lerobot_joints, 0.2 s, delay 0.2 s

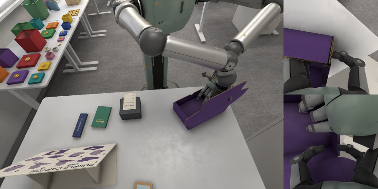R joints 96 2 -111 72 -58 18 68, 570 93 878, -3 26 -96, -10 96 27, 30, tips 0 -25 129, 23 103 129, 0 23 131, -23 103 129. L joints 93 30 -115 108 -60 -11 85, 498 111 813, 13 -8 -99, -15 98 -10, 5, tips 0 9 127, 23 -78 145, 0 -14 131, -23 -79 145. Torso joints 714. Base. Camera 844 -374 1566, -57 11 -81, 33 94 -11
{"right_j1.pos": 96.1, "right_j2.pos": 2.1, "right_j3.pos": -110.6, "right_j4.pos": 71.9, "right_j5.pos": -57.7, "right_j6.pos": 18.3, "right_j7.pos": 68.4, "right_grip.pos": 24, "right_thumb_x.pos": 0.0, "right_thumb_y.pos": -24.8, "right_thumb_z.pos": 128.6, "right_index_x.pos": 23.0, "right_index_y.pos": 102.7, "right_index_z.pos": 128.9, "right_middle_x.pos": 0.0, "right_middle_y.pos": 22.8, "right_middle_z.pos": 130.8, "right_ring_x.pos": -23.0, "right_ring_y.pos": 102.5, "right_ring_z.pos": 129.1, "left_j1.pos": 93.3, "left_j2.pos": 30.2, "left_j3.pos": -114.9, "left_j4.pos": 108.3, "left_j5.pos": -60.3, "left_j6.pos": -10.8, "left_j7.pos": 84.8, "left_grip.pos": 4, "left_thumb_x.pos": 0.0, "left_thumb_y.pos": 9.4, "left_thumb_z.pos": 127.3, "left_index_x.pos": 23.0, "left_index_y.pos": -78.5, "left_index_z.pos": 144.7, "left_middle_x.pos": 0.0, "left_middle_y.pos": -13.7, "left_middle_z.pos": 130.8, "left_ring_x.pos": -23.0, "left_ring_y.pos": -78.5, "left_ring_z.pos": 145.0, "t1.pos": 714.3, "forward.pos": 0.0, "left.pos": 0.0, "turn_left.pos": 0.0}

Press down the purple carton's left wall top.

{"right_j1.pos": 94.8, "right_j2.pos": 1.7, "right_j3.pos": -111.2, "right_j4.pos": 70.8, "right_j5.pos": -57.0, "right_j6.pos": 17.8, "right_j7.pos": 67.7, "right_grip.pos": 24, "right_thumb_x.pos": 0.0, "right_thumb_y.pos": -24.9, "right_thumb_z.pos": 129.3, "right_index_x.pos": 23.0, "right_index_y.pos": 102.2, "right_index_z.pos": 129.6, "right_middle_x.pos": 0.0, "right_middle_y.pos": 22.9, "right_middle_z.pos": 130.7, "right_ring_x.pos": -23.0, "right_ring_y.pos": 103.0, "right_ring_z.pos": 129.5, "left_j1.pos": 93.1, "left_j2.pos": 30.1, "left_j3.pos": -115.0, "left_j4.pos": 108.1, "left_j5.pos": -60.1, "left_j6.pos": -11.0, "left_j7.pos": 84.6, "left_grip.pos": 0, "left_thumb_x.pos": 0.0, "left_thumb_y.pos": 6.3, "left_thumb_z.pos": 126.4, "left_index_x.pos": 23.0, "left_index_y.pos": -83.6, "left_index_z.pos": 142.2, "left_middle_x.pos": 0.0, "left_middle_y.pos": -10.7, "left_middle_z.pos": 129.9, "left_ring_x.pos": -23.0, "left_ring_y.pos": -84.4, "left_ring_z.pos": 141.9, "t1.pos": 714.2, "forward.pos": -0.1, "left.pos": 0.0, "turn_left.pos": 0.0}
